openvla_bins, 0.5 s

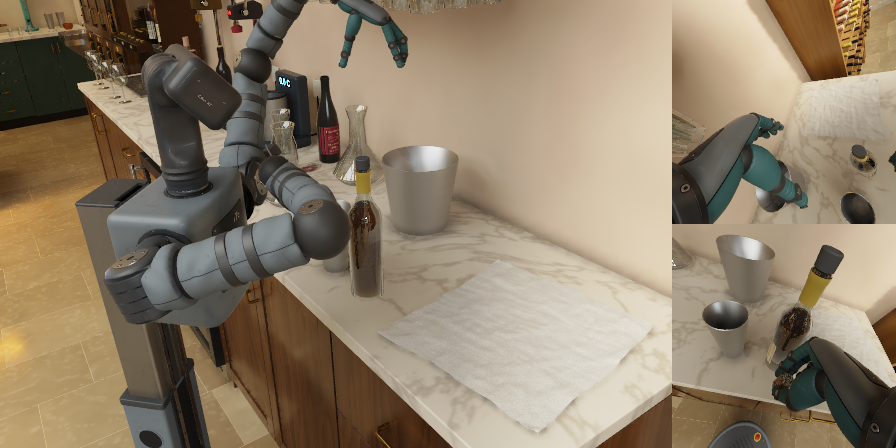R -34 32 1159, -12 73 67, 94 -13 32, 14, tips 15 30 124, 22 56 126, 3 61 126, -12 52 122, -28 54 109. L 72 -328 1147, 6 89 45, -97 -5 23, 96, tips 15 12 123, 21 -106 124, 4 -106 125, -13 -107 122, -28 -104 102. Camera 716, -6 -89 -45

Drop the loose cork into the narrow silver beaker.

108 71 131 146 80 80 1 128 128 128 128 128 128 128 128 128 128 128 128 128 128 128 128 128 128 128 128 128 255 128 128 128 128 128 128 128 128 128 128 128 128 128 128 128
